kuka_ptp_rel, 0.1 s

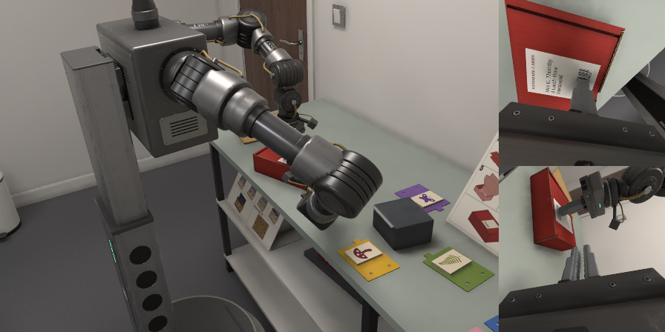R joints 48 62 -113 116 35 13 -39, 415 -188 139, 51 85 -11, 13 5 99, 8. L joints 89 -5 -115 92 -65 -2 116, 445 -11 84, 0 0 -100, -95 -32 0, 0. Torso joints 804. Base. Camera -273 -1158 809, 39 78 -48, 87 -48 -8

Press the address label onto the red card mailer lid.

R: PTP_REL {A1 0.04, A2 -0.06, A3 0.03, A4 -0.18, A5 -0.03, A6 0.06, A7 0.18}
R: GRIP(9.2)
L: PTP_REL {A1 -0.05, A2 -0.04, A3 -0.03, A4 -0.28, A5 0.03, A6 0.13, A7 -0.21}
